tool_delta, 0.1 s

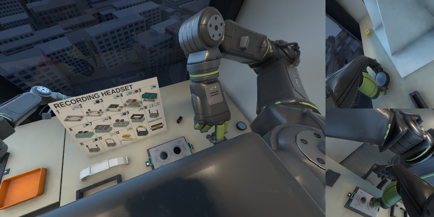R 122 308 143, 0 100 -1, 34 -1 -94, 62, tips 15 9 124, 23 85 125, 6 85 125, -10 40 66, -21 39 60. L -430 599 341, 0 100 0, -94 0 -34, 44, tips 15 -16 124, 24 -75 125, 6 -75 125, -10 -40 64, -21 -39 58. Base. Head -20 58. Camera 622, 0 85 53, 100 0 0

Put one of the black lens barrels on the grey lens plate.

R500500500500500500501t500500500i500499500m500500500r500500500l500500499 L502503492500500499485t500492499i499505500m500505499r500500497l500500498 B500500500
